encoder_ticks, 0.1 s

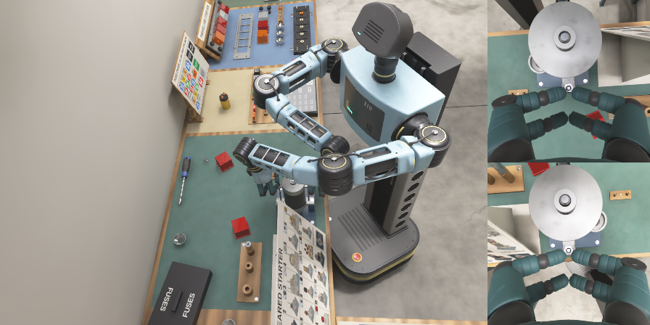R joints 92 0 -99 110 -103 95 54, 327 46 957, 26 -16 -95, -55 -84 0, 5, tips 19 -11 109, 19 11 109, -19 8 108, -19 -8 108. L joints 95 -4 -108 62 -68 92 118, 447 -25 956, -26 17 -95, 56 83 0, 5, tips 19 11 109, 19 -10 109, -19 -9 107, -19 8 108. Torso joints 726. Base. Camera 696 677 2124, -14 -59 -80, -89 42 -16
3091,2052,916,3304,882,3125,2659,5,19,-11,109,19,11,109,-19,8,108,-19,-8,108,3130,2004,824,2748,1274,3099,3394,5,19,11,109,19,-10,109,-19,-9,107,-19,8,108,726,0,0,2048

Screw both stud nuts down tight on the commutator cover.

3108,2088,905,3371,848,3083,2517,7,19,-11,109,19,11,109,-19,10,108,-19,-11,108,3128,2043,828,2765,1304,3073,3546,7,19,11,109,19,-12,109,-19,-11,108,-19,10,108,726,0,0,2048
